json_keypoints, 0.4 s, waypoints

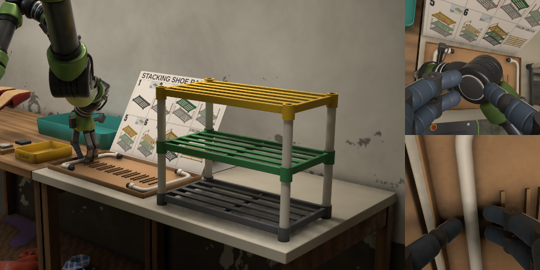R 500 214 21, 3 -3 -100, -1 -100 3, 21, tips 0 -19 145, 12 19 146, -12 19 146. L 472 207 348, 46 -32 -83, -3 -94 35, 21, tips 0 20 146, 12 -19 146, -12 -19 147. Base. Camera -713 -1343 541, 73 64 -22, 66 -75 1
{"right": {"points": [496.4, 217.5, 141.0, 499.7, 235.1, 20.5, 499.5, 193.9, 21.6], "thumb": [0.0, -19.3, 145.1], "index": [11.5, 19.0, 146.2], "middle": [-11.5, 19.0, 146.2]}, "left": {"points": [417.6, 245.3, 447.8, 471.8, 187.2, 355.4, 473.0, 226.0, 341.0], "thumb": [0.0, 19.6, 145.6], "index": [11.5, -18.9, 146.5], "middle": [-11.5, -18.7, 146.6]}, "base": [0.0, 0.0, 0.000]}

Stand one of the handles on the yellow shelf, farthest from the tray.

{"right": {"points": [496.5, 217.0, 137.0, 499.8, 230.1, 16.6, 499.6, 196.7, 17.5], "thumb": [0.0, -15.3, 145.1], "index": [11.5, 15.0, 146.2], "middle": [-11.5, 15.0, 146.1]}, "left": {"points": [418.5, 245.9, 447.4, 472.2, 187.2, 355.2, 473.7, 226.7, 340.5], "thumb": [0.0, 19.9, 145.7], "index": [11.5, -18.8, 146.5], "middle": [-11.5, -18.0, 146.0]}, "base": [0.0, 0.1, 0.000]}
